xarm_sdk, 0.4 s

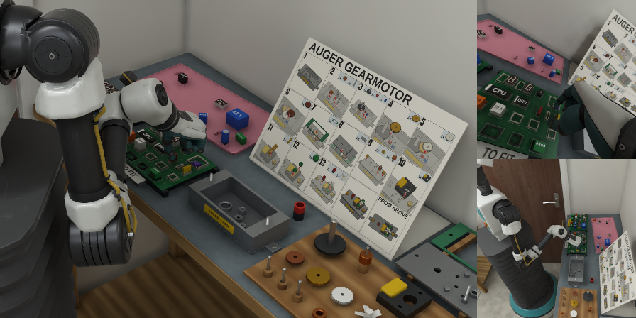R 360 -331 60, 14 8 -99, 62 -78 3, 12, tips 15 27 125, 15 66 125, 6 43 74, -10 41 66, -21 39 59. Base. Camera -1026 -463 1039, 81 0 -58, 5 -100 6
arm.set_servo_cartesian([359.8, -330.6, 59.6, 178.4, -8.9, 38.5])
arm.set_gripper_position(109)
arm.move_thumb(14.6, 27.4, 124.7)
arm.move_index(15.1, 66.4, 125.3)
arm.move_middle(5.8, 43.1, 73.5)
arm.move_ring(-10.2, 40.8, 66.0)
arm.move_little(-21.1, 39.4, 59.5)
base.move(0.0, 0.0, 0.0)

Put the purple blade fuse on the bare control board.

arm.set_servo_cartesian([359.9, -328.4, 58.8, 178.4, -6.8, 39.6])
arm.set_gripper_position(113)
arm.move_thumb(14.6, 26.8, 124.7)
arm.move_index(15.1, 66.0, 125.9)
arm.move_middle(5.7, 43.3, 73.8)
arm.move_ring(-10.2, 40.8, 66.2)
arm.move_little(-21.6, 39.4, 59.6)
